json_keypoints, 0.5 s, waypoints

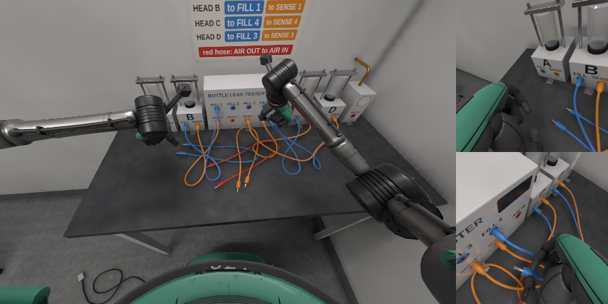R 562 -141 972, 19 36 -91, 32 -90 -29, 1, tips 18 33 108, 19 54 110, 7 45 63, -10 42 56, -22 42 51. L 460 193 978, 22 -15 -96, -57 -82 0, 14, tips 17 -27 107, 17 -67 108, 6 -44 74, -10 -40 66, -21 -39 59. Base. Head 0 47. Camera 109 0 1351, 63 0 -78, 0 -100 0
{"right": {"points": [538.8, -183.8, 1082.0, 558.7, -131.0, 975.5, 565.4, -150.2, 969.4], "thumb": [18.2, 33.2, 107.5], "index": [18.8, 54.3, 109.8], "middle": [6.9, 44.7, 63.0], "ring": [-10.3, 42.2, 56.1], "little": [-21.9, 41.6, 50.9]}, "left": {"points": [434.0, 210.5, 1094.1, 450.3, 178.8, 978.3, 469.5, 206.4, 978.3], "thumb": [16.8, -26.9, 106.6], "index": [17.2, -67.1, 107.5], "middle": [6.3, -43.7, 73.9], "ring": [-10.0, -40.4, 65.9], "little": [-21.0, -39.4, 59.3]}, "base": [0.0, 0.0, 0.000], "head": [0.001, 0.821]}

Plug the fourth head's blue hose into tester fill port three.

{"right": {"points": [555.9, -136.0, 1059.3, 586.9, -84.8, 954.9, 588.2, -103.5, 948.0], "thumb": [20.5, 56.9, 90.5], "index": [24.7, 28.4, 88.2], "middle": [6.9, 44.8, 62.9], "ring": [-10.1, 42.0, 56.3], "little": [-21.3, 41.1, 51.1]}, "left": {"points": [433.8, 210.6, 1094.2, 450.0, 178.7, 978.4, 469.4, 206.5, 978.4], "thumb": [16.8, -26.2, 106.2], "index": [17.3, -67.2, 107.2], "middle": [6.3, -43.8, 73.6], "ring": [-10.0, -40.4, 65.7], "little": [-20.7, -39.4, 59.2]}}
